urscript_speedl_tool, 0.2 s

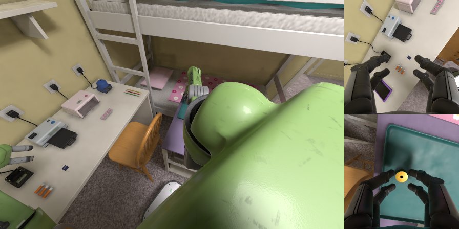R 152 699 705, 0 100 0, 100 0 -7, 27, tips 18 -22 147, 18 22 146, -18 22 146, -18 -22 147. L -560 406 137, -44 82 37, 90 38 23, 56, tips 18 36 146, 18 -36 146, -18 -36 146, -18 36 146. Base. Head -50 52. Camera 740, 0 79 61, 100 0 0

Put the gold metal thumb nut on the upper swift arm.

speedl(in_tool([-0.002, -0.001, 0.062, 0.00, -0.02, 0.00]), a=5) # right
rq_move(201) # right
set_thumb([0.000, 0.000, 0.000]) # right
set_index([0.000, 0.000, 0.000]) # right
set_middle([0.000, 0.000, 0.000]) # right
set_ring([0.000, 0.000, 0.000]) # right
speedl(in_tool([0.000, 0.000, 0.000, 0.00, 0.00, 0.00]), a=5) # left
rq_move(142) # left
set_thumb([0.000, 0.000, 0.000]) # left
set_index([0.000, 0.000, 0.000]) # left
set_middle([0.000, 0.000, 0.000]) # left
set_ring([0.000, 0.000, 0.000]) # left
set_base([0.000, 0.000, 0.00])
set_head([0.00, 0.00])
